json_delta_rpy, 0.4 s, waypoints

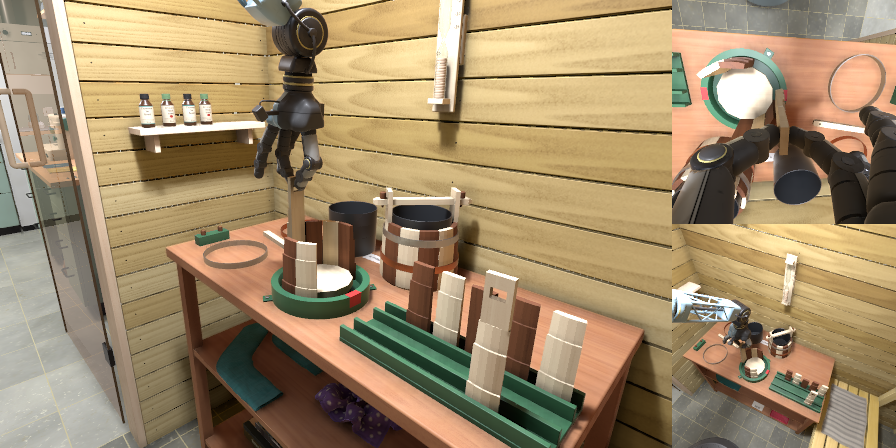R 608 -419 1021, 6 7 -100, 63 77 10, 4, tips 0 -16 175, 30 94 177, 0 11 177, -30 94 176. Camera -203 -622 1191, 94 14 -31, 14 -99 0

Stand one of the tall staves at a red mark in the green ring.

{"arm": {"position": {"x": -1.5, "y": 0.3, "z": -5.3}, "rotation": {"roll": -0.8, "pitch": 0.8, "yaw": 0.5}, "grip": 0.00, "thumb": {"thumb_x": 0.0, "thumb_y": 11.9, "thumb_z": -5.2}, "index": {"index_x": 0.0, "index_y": -0.4, "index_z": 0.2}, "middle": {"middle_x": 0.0, "middle_y": -19.3, "middle_z": -9.4}, "ring": {"ring_x": 0.0, "ring_y": 0.5, "ring_z": 0.2}}}
